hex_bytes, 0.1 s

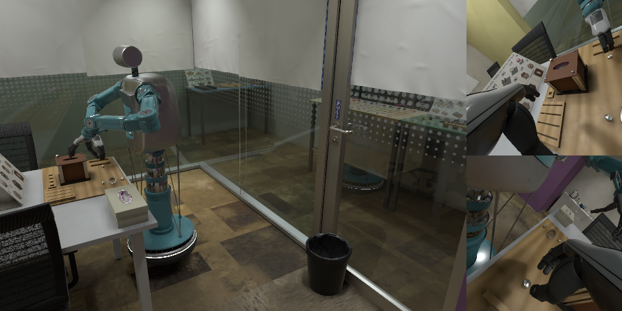R -825 691 1938, 0 100 0, 50 0 -87, 30, tips 16 24 124, 24 69 125, 7 69 125. L -759 567 1585, 0 100 0, 96 0 -28, 96, tips 15 29 113, 22 -122 114, 4 -123 115. Base. Camera 1517, -1 34 94, 100 2 0

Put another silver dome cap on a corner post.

802802856800800800AE7800800800800800800800800800800800800800800800000800800800800800800800800800800800800
